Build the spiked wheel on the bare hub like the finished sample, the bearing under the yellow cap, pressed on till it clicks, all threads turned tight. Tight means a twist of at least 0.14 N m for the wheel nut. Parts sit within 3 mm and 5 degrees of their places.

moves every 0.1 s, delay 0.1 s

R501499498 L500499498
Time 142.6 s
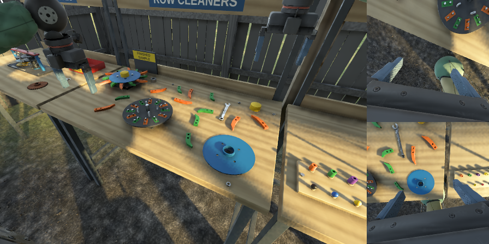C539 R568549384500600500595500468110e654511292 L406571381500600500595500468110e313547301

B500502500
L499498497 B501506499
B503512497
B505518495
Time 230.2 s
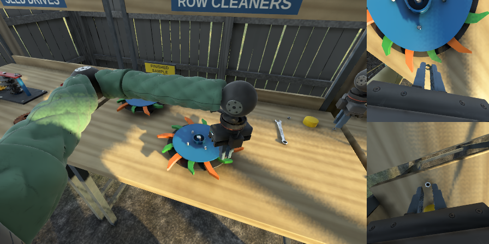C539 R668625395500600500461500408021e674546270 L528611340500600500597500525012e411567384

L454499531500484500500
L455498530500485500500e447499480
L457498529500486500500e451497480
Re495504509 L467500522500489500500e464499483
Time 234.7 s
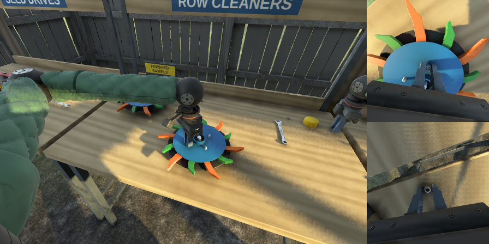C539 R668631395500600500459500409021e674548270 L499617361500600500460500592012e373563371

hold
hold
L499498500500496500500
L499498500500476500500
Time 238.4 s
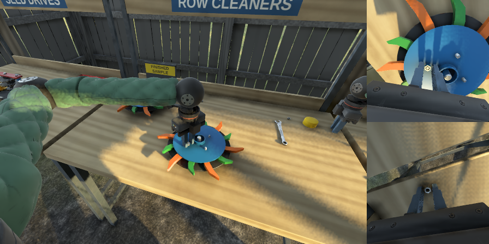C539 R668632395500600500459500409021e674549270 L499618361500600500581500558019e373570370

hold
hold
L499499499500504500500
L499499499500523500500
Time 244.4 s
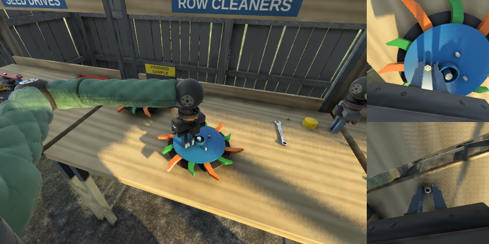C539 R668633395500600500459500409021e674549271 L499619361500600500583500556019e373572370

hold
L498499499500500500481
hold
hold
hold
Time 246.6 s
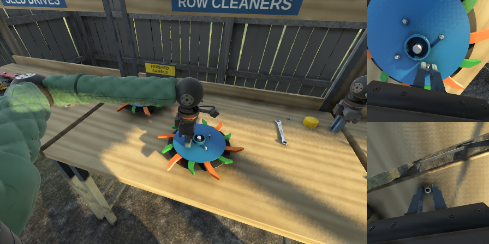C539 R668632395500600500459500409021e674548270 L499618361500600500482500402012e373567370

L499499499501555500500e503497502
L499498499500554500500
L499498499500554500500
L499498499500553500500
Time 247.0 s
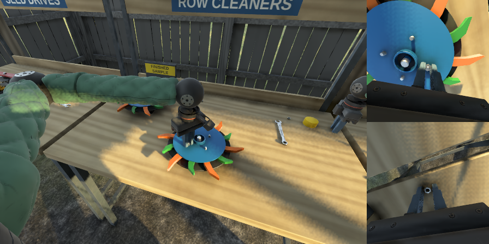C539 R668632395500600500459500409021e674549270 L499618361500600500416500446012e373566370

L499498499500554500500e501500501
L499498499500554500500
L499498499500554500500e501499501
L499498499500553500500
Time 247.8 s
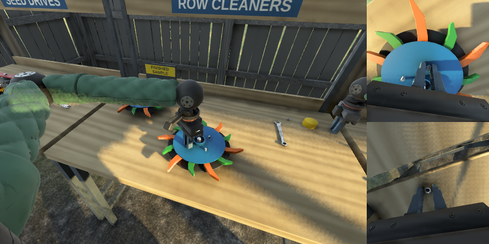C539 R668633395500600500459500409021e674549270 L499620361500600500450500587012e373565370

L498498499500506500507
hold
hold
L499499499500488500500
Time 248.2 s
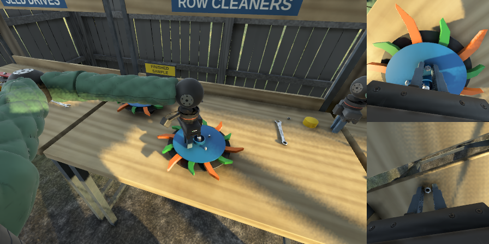C539 R668632395500600500459500409021e674549270 L498619361500600500469500595019e373564370

L499499500500466500500
L499499500500450500500
L499499499500445500500e501505501
L499499499500445500500
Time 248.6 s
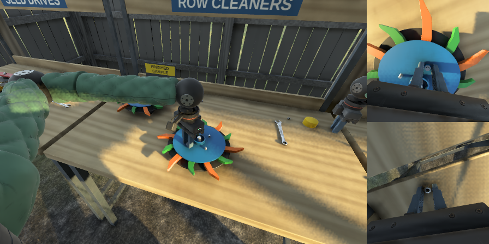C539 R668632395500600500459500409021e674549270 L498618361500600500431500572019e373565370

L499499499500444500500e501504501
L499499499501444500500
L499499499501444500500e502504501
L499499499500445499500
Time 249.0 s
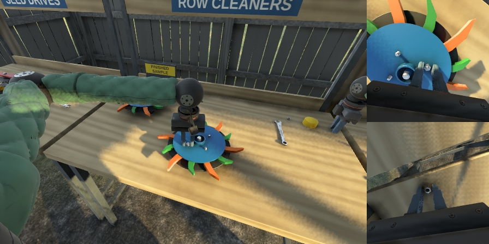C539 R668632395500600500459500409021e674549270 L498619361500600500400500498019e373566370

L499499500500444499500e503502501
L499499499500445500500
L500498499500445500500
L500498499500444500500
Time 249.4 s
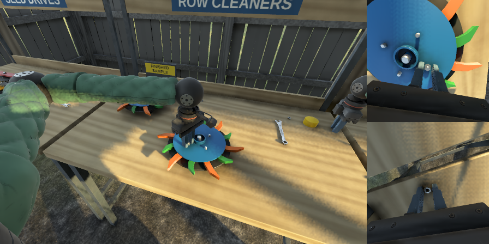C539 R668631395500600500459500409021e674548270 L498618361500600500434500425019e373565370

L499499499500445500500e502504501
L498499500500445500500
L498499499500445500500
L499500499500445499500e503503501
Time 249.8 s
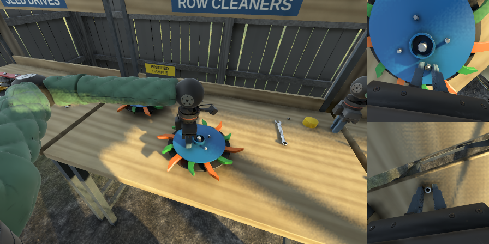C539 R668632395500600500459500409021e674548270 L499618361500600500502500400019e373568370

L499499500500445499500
L499499500500444500500
L499498499500445500500
L499499499500444500500e502503501
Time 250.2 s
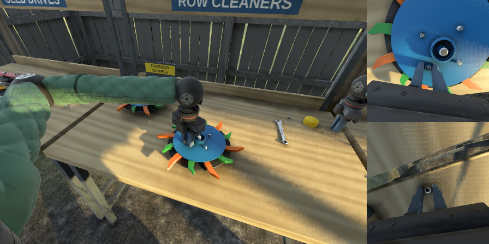C539 R668631395500600500459500409021e674548270 L498618361500600500581500442019e373568370

L499499499500445499500
L499499499500444499500
L499499499500444500500
L499498500500456500500e502504501
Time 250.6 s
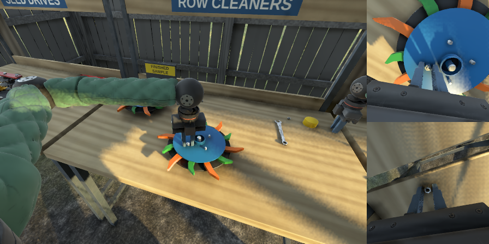C539 R668632395500600500459500409021e674549270 L498618361500600500598500521019e373570370

L499499499500479500500
L499499499500495500500
hold
hold
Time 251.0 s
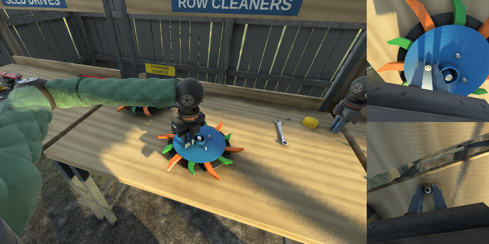C539 R668632395500600500459500409021e674549270 L499619361500600500582500558019e373571370

L498499499500500500481
hold
hold
L499499499
L499499499500513500500
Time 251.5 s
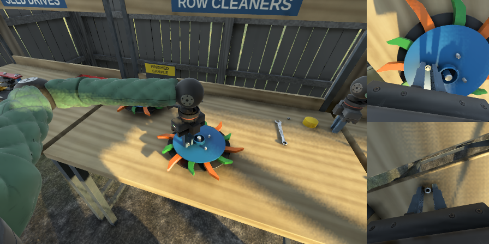C539 R668632395500600500459500409021e674549270 L498619361500600500582500558013e373571370

L499499499500534500500
L499499499500549500500e500499501
L498499499500553500500
L498499499500554500500
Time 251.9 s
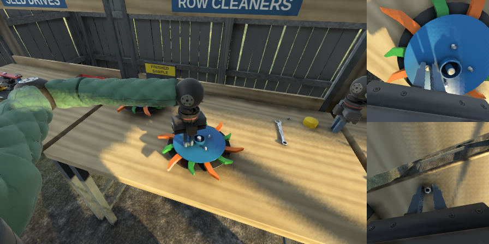C539 R668632395500600500459500409021e674549270 L499619361500600500598500518012e373570370

L499499499500554500500e503497502
L499499499500554500500
L499499499500553500500
L499499499500554500500
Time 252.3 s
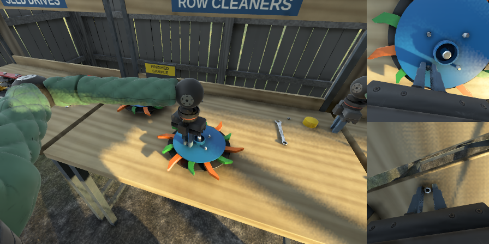C539 R668632395500600500459500409021e674549270 L499618361500600500581500441012e373568370

L499499499500555500500e501499501
L499499499500555500500
L499499499500554500500
L499499499500554500500e504498502
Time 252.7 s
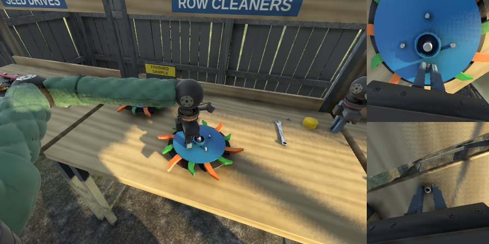C539 R668633395500600500459500409021e674549270 L499619361500600500522500402012e373568370

L499499499500555500500
L499499499500553500500
L499499499500553500500
L499499499500555500500e503498502
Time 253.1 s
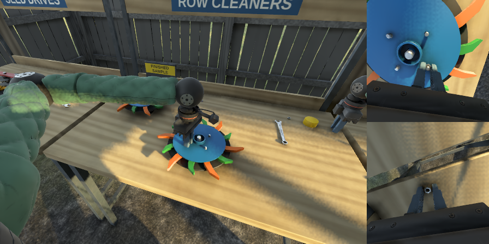C539 R668632395500600500459500409021e674548270 L498618361500600500437500423012e373566370

L499499499500555500500
L499499499500554500500
L499499499500554500500e501500501
L499499499500555500500
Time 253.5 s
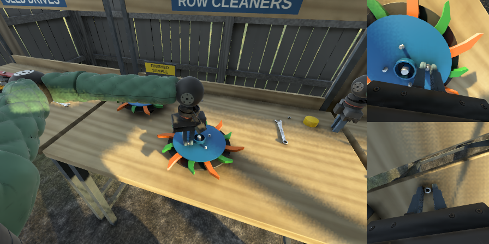C539 R668631395500600500459500409021e674548270 L499617361500600500401500483012e373565370

L499499499500555500500
L499499499500554500500e500500501
L499499499500554500500
L498499499500545500500
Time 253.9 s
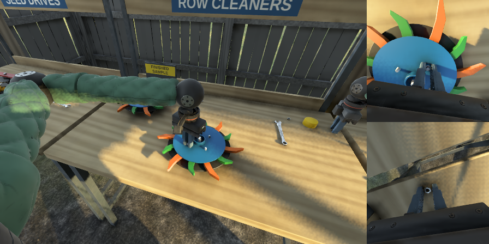C539 R668633395500600500459500409021e674549271 L499620361500600500427500568012e373566370

L498499499500530500500
L498499499500517500510
L498499499500506500507
L498499499500501500500
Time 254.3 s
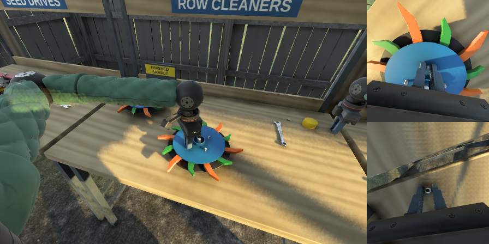C539 R668634395500600500459500409021e674549271 L498620361500600500468500595012e373566370

hold
L500498500500487500500e503499503
L500498500500465500500
L499498499500450500500
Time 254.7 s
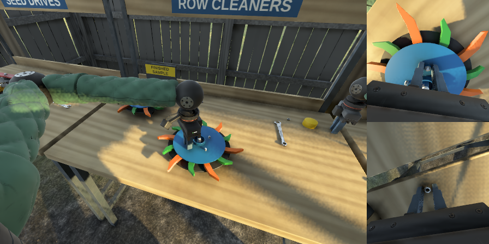C539 R668632395500600500459500409021e674549271 L499619361500600500463500593019e373564370

L499498499500445499500
L499500499500444499500e501504500
L499499499500445500500
L499499499500445500500
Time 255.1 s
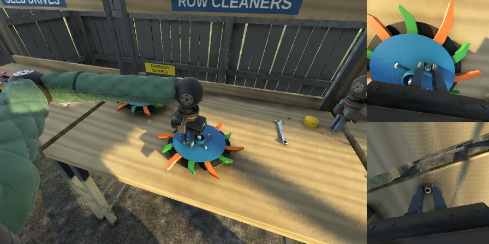C539 R668632395500600500459500409021e674548270 L498618361501600500408500538019e372565370

L499500499500444500500e502505501
L499499500500443500500
L499498499500444500500
L499499499500445500500e503503502
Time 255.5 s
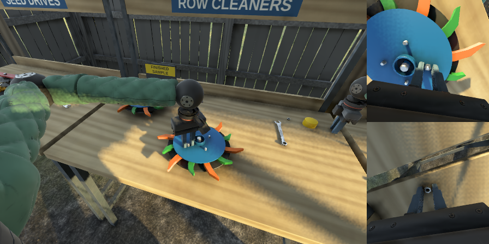C539 R668633395500600500459500409021e674549271 L498620361500600500410500457019e373567370

L499499500500446500500
L499498499500446500500
L499498499500445500500
L499499499500445500500e502502501
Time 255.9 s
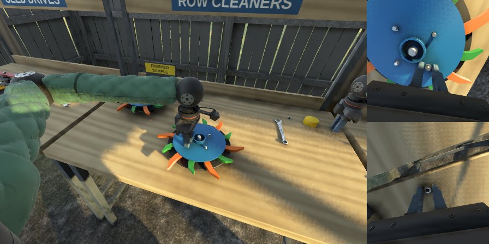C539 R668631395500600500459500409021e674548270 L498618361500600500471500404019e373566370

L499499499500443499500
L499499499500443499500
L498500499500445500500
L499499500500446500500e502504501
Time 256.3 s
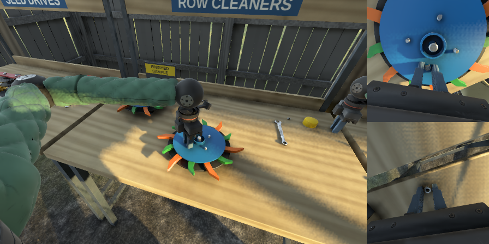C539 R668632395500600500459500409021e674549270 L499619361500600500543500410019e373569370

L499498500500445500500
L499498499500445500500
L499499499500445500500e501505501
L499499499500445499500
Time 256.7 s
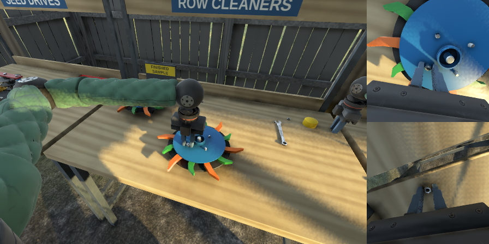C539 R668633395500600500459500409021e674549271 L498619361500600500598500480019e373570370

L499499499500445499500e502504500
L499500499500457500500
L499499500500479500500
hold
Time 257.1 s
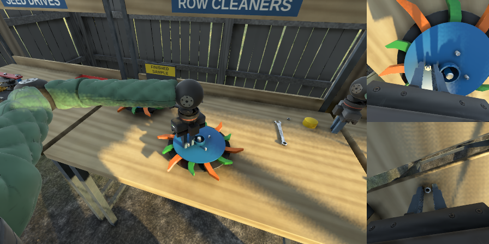C539 R668633395500600500459500409021e674549271 L499619361500600500584500554019e373571370

hold
hold
L499499499500500500481
hold
hold
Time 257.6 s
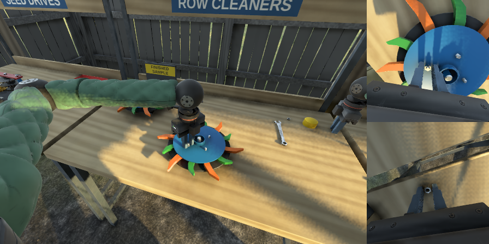C539 R668633395500600500459500409021e674549271 L499619361500600500582500558019e373572370

hold
hold
hold
L499499499500512500500
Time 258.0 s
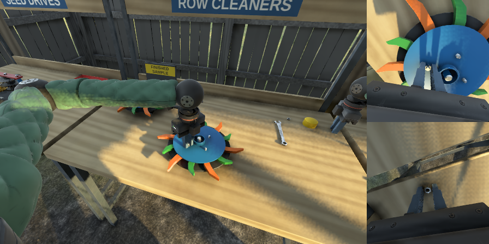C539 R668633395500600500459500409021e674549271 L499619361500600500582500558013e373572370

L499499499500533500500
L499499499500547500500e503497502
L499499499500551500500
L499499499500551500500
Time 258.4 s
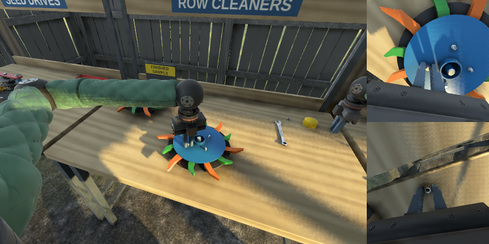C539 R668632395500600500459500409021e674549270 L499619361500600500598500519012e373570370

L499499499500552500500
L499499499500552500500e501499501
L499499499500551500500
L499499499500551500500
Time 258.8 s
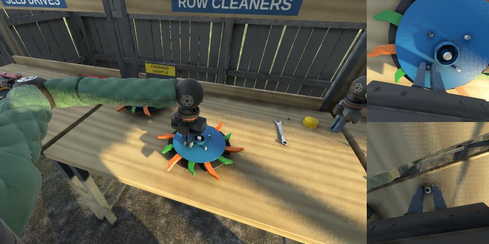C539 R668632395500600500459500409021e674549270 L499619361500600500584500445012e373570370

L499499499500551500500e503497502
L499499499500552500500
L499499499500552500500
L499499499500551500500
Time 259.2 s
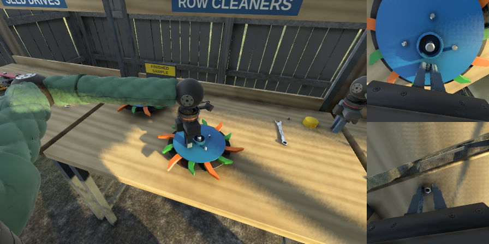C539 R668632395500600500459500409021e674549270 L499619361500600500521500402012e373567370

L499499499500551500500e501500501
L499499499500552500500
L499499499500553500500
L499499499500552500500e503499502
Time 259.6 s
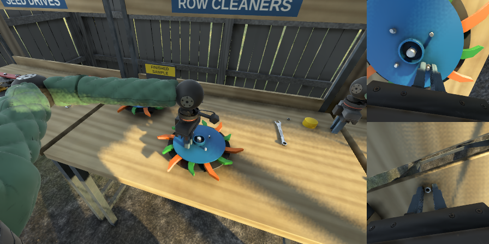C539 R668633395500600500459500409021e674549271 L499620361500600500447500415012e373568370

L499499499500552500500
L499499499500551500500
L499499499500551500500e501500501
L499498499500544500500
